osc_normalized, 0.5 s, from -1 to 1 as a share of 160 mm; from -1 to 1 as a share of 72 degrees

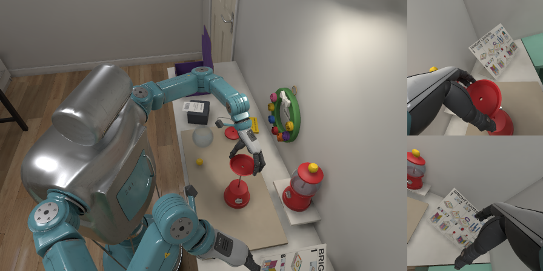R 499 -210 414, 0 0 -100, 100 0 0, 96, tips 15 -12 123, 21 106 124, 4 106 125. L 484 179 262, -10 -27 -96, -90 44 -3, 92, tips 17 11 123, 23 -99 124, 4 -93 125. Base. Camera 499 -402 1051, -19 64 -75, 96 29 0

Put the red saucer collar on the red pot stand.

[0.000, 0.000, 0.000, 0.000, 0.000, 0.000, -1.00, 0.000, 0.000, 0.000, 0.000, 0.000, 0.000, 0.000, 0.000, 0.000, 0.000, 0.002, -0.093, 0.000, 0.000, 0.000, -0.59, 0.000, 0.000, 0.000, 0.000, 0.000, 0.000, 0.000, 0.000, 0.000, 0.000, 0.000, 0.000]
